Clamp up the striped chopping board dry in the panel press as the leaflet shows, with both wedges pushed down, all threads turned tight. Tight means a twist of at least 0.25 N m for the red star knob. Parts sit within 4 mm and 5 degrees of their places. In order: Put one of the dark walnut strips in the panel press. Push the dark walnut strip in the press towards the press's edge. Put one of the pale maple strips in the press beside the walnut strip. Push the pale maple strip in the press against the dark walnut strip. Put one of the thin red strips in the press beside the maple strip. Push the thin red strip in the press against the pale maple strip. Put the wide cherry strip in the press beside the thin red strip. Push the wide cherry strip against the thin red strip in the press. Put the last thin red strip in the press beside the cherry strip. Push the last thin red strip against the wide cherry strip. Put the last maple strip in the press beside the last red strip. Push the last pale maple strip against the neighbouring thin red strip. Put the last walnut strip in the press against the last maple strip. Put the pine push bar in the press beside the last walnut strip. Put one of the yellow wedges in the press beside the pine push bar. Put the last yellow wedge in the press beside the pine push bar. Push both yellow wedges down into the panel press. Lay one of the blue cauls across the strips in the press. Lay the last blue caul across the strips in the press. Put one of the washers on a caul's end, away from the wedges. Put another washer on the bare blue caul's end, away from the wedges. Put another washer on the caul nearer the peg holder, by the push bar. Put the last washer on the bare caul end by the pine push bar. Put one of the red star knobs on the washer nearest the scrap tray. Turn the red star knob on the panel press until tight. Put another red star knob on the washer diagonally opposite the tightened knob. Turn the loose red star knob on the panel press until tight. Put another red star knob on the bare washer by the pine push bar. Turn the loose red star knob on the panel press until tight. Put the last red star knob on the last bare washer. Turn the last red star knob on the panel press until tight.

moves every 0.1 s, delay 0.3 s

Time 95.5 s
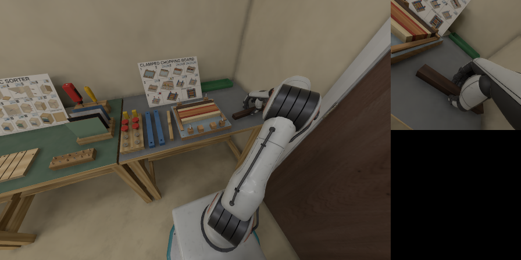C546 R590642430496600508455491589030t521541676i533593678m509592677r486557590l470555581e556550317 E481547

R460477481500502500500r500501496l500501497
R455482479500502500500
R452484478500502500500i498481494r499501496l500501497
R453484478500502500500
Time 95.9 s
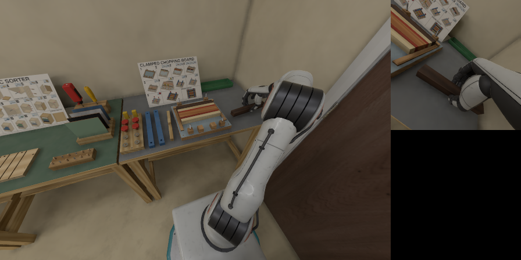C546 R583633427496600509456490589030t521541676i533592678m509592677r486557586l470557577e550545311 E481547

R453485478499502501500
R453485478499502501500r500502499l500501499
R452485478
R452484478500501501500
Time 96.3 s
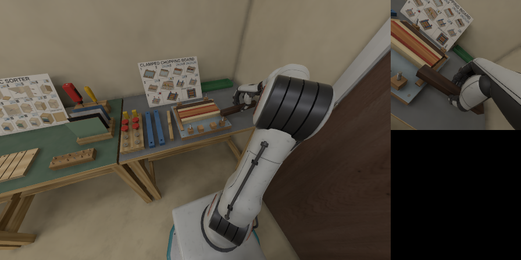C546 R564626418497599510459490591030t521541676i533592678m509592677r486558581l469558573e538536297 E481547

R453485479500502501500r499502499
R453485479499502501500
R453485478499502501500
R453485478500502501500
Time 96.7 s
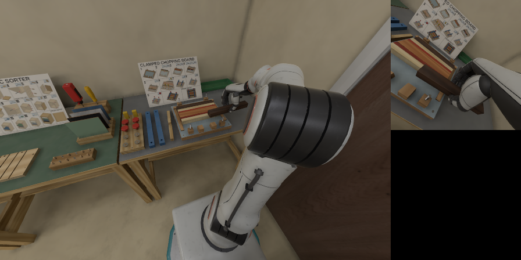C546 R544620409497599509462490592030t521541676i533592678m509592677r486560580l469559573e528532281 E481547

R453487478
R457494480499501501500
R470513487499501501500
R486530494
